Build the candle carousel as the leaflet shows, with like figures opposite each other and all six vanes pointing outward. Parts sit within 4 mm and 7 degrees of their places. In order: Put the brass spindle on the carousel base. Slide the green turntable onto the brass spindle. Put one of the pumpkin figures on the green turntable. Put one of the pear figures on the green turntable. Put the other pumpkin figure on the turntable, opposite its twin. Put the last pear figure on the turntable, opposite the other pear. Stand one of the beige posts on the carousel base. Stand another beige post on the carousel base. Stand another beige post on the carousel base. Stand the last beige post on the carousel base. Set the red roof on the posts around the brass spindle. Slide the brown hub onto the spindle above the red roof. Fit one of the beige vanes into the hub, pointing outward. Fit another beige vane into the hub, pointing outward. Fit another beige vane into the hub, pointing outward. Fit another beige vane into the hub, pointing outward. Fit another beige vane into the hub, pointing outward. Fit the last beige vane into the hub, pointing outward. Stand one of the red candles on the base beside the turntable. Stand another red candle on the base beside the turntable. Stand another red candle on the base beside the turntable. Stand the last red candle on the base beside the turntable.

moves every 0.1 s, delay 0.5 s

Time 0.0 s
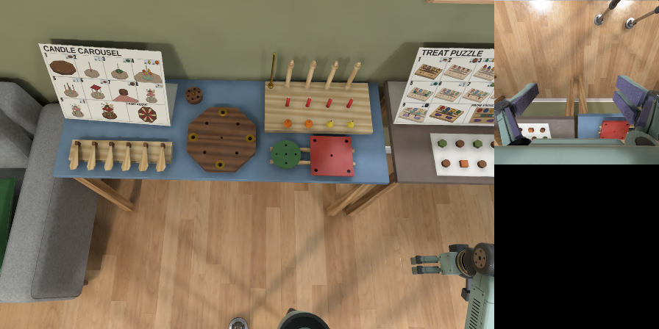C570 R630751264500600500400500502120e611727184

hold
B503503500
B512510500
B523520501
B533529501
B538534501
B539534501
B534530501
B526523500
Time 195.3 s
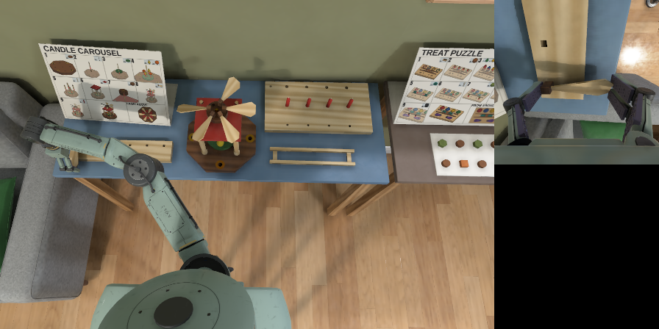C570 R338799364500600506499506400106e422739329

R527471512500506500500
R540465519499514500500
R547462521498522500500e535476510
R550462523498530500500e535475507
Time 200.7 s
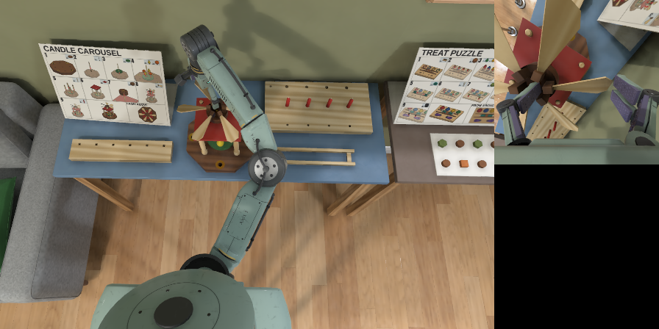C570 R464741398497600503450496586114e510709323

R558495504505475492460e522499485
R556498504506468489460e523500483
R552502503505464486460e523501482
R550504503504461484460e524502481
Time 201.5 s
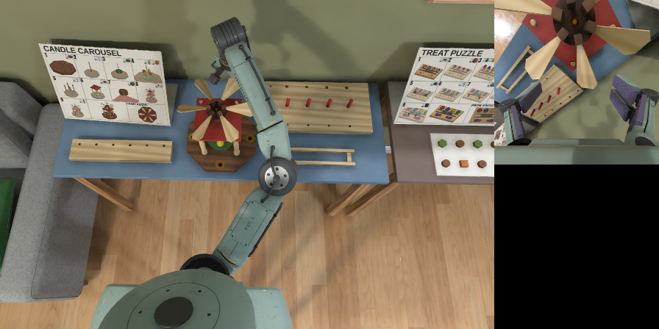C570 R493733400507599512419498558105e520706314

R547512501497462477500
R547514500496463476500e525519479
R547516501495463475500
R546519501493464473500
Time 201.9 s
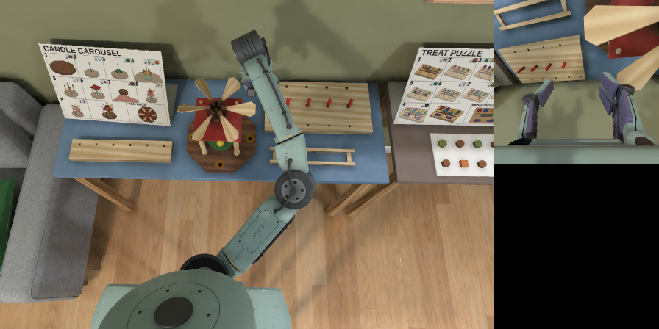C570 R513736402521594525402521505070e532711306

R546520501491465472500
R545522502490466471500e515507476
R544525503489467469500e513506476
R542528503487469467500e511506479
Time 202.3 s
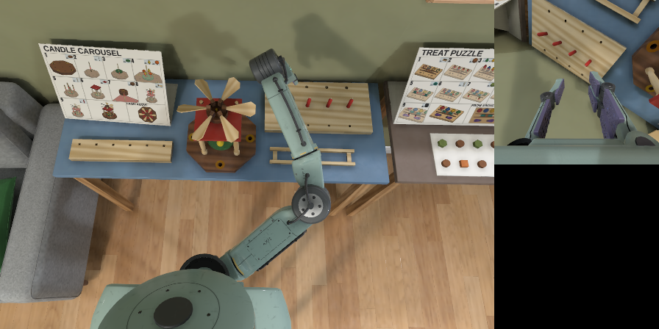C570 R533742402535586537426549454036e542718297

R541531503486470466500e509506483
R538533505485472467500
R538538505484474466500
R537542507485478468500
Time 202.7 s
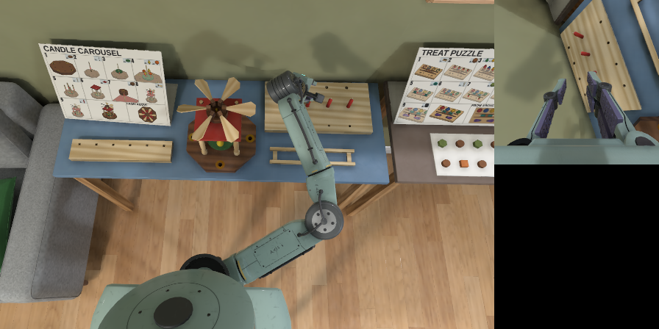C570 R552751404547574547481561423036e548721288

R537547508486482471500
R532545508490488479500
R526541507493493487500e501518509
R517529505497496494500
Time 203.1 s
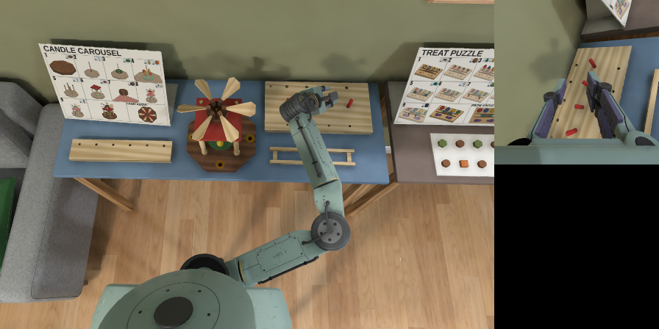C570 R569764406558559556542538418036e552724282

R509517504
R505508501
R502503501500501500500
hold
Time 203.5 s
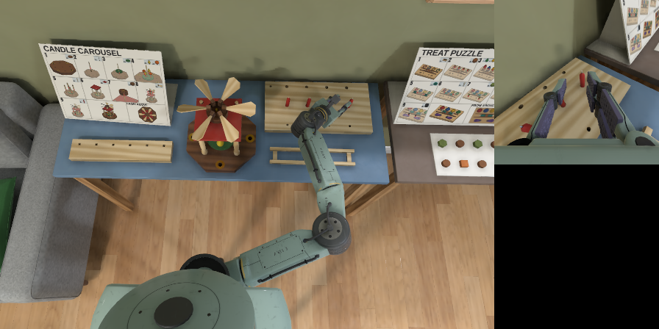C570 R583782409564547561568503427036e553732285

hold
hold
R504502504
R509506508
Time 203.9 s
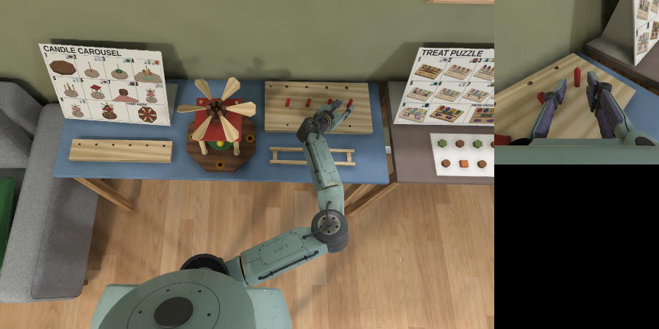C570 R587789410564546562570500428036e553735286

R513510512
R514510513
R513509512
R510507510500500500471
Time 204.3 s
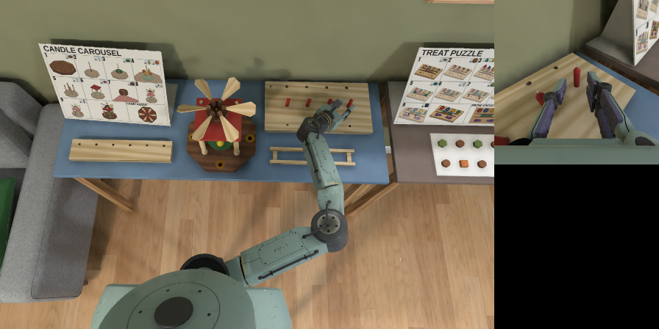C570 R588789411564546562569500428036e553736287

R507505506
R504502503
R502500501
hold
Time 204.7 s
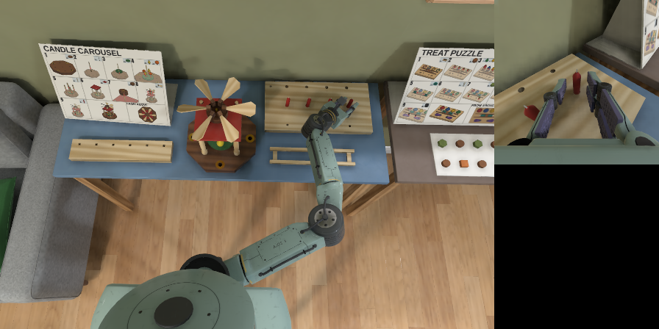C570 R593793416564546562569500428036e551740292

hold
hold
Re499496501
Re497489503
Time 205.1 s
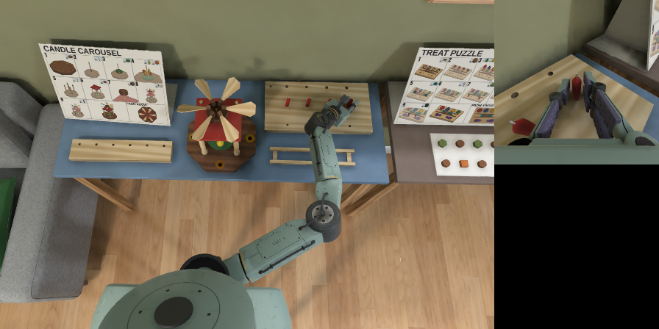C570 R595795418564546561569500428014e551742294

Re495484505
R500499500e495485505
R500495500500500500500e498492501
R500490500e500495498
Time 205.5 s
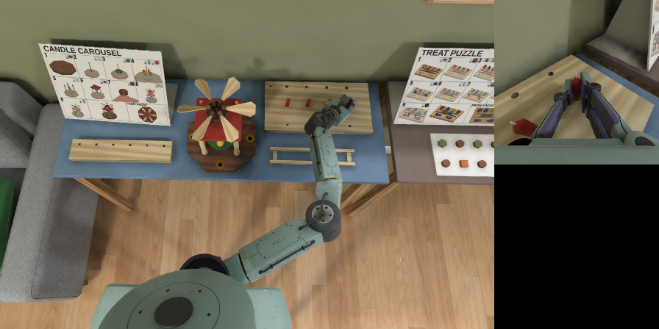C570 R595795418564546562569500428012e551741294

R500485500e500493496
R497483498
R490486492500499500500
R480489486500496500500
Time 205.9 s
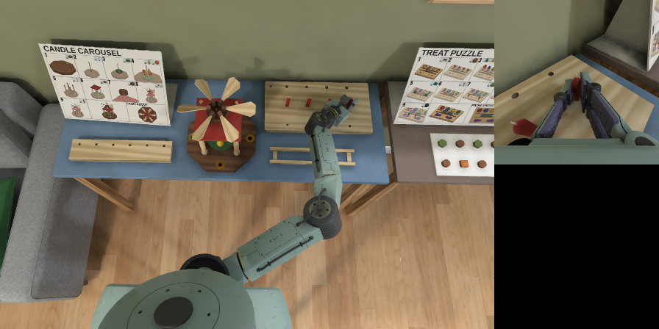C570 R595794418564546562569500428012e549736295

R468493478500491500500
R459496472500485500500
R455500470500477500500
R454500472500471500500
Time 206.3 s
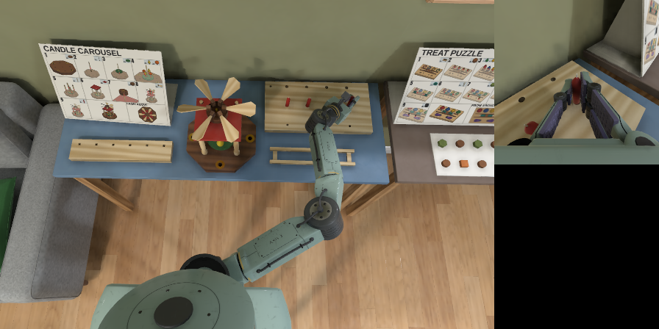C570 R593788417564546562570500428012e550732293

R454501477500468501500
R454500483500467501500
R453500489500467500500
R453500494500467500500
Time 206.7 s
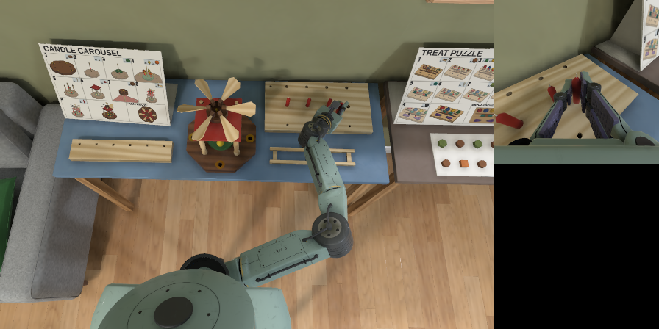C570 R578786406550545574583499444012e554726276

R452499498500467500500
R454499502499468501500
R454499506499468501500
R455499509500468500500
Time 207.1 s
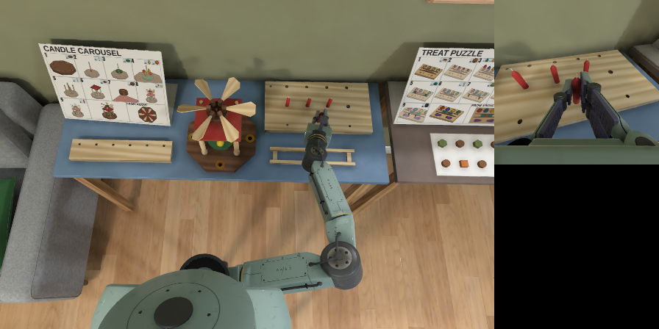C570 R559786398513545588599499486012e556722261

R454498512500468500500
R453497515500467500500e496514541
R455498516500468500500e495521545
R456499516500467500500
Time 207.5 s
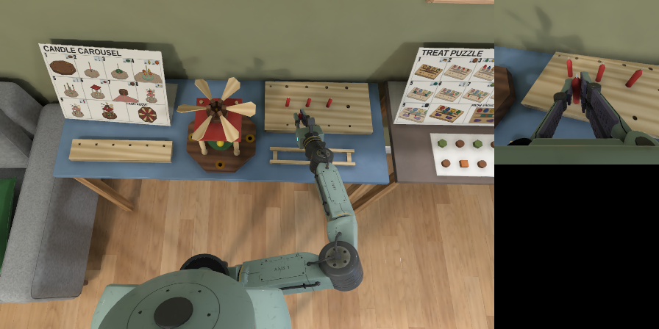C570 R540785398472545585595500531012e554718265

R456499516499468500500
R457499515499469500500
R457499512500470500500
R455499511500470500500
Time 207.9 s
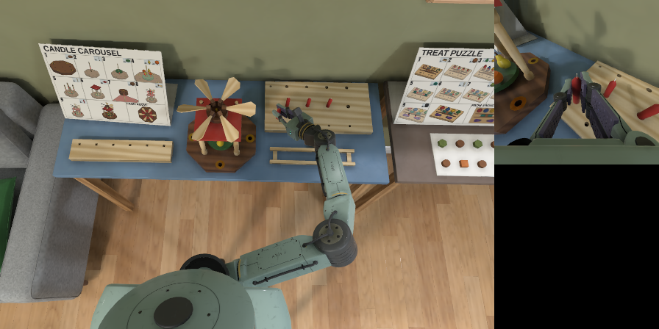C570 R521784404437545563571500571012e552723281

R451501509500472500500e456522557
R447502507500476500500e455518549
R449503502500483501500e467510531
R455504498500489501500
